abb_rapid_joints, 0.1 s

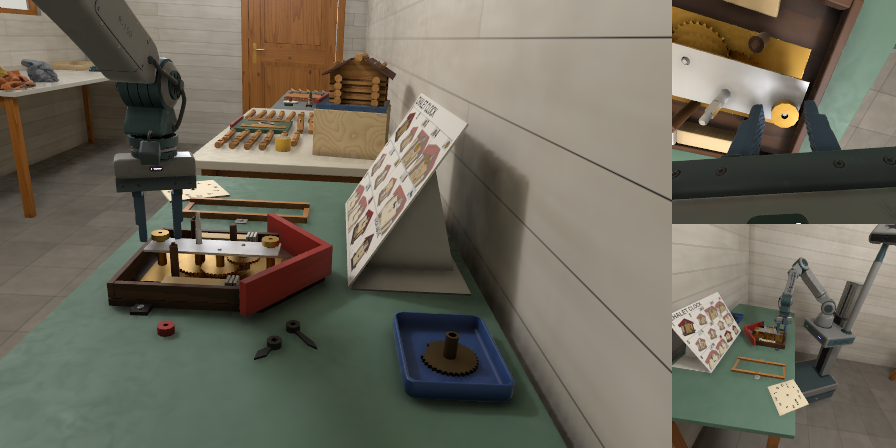R joints 38 47 67 118 -55 55 -27, 489 92 891, 0 1 -100, -100 8 0, 39. Torso joints 496. Base. Camera 414 -680 1186, 41 84 -35, 91 -42 5
MoveAbsJ [38.4,47.0,67.2,117.6,-54.6,55.2,-26.9], vmax, fine, tool0;
g_MoveTo 39.1;
Set_torso [496.4];
Set_base [0.0,0.0,0.0];

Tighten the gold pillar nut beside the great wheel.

MoveAbsJ [40.5,50.7,71.3,117.9,-58.7,58.4,-51.9], vmax, fine, tool0;
Set_base [-0.1,0.0,0.0];
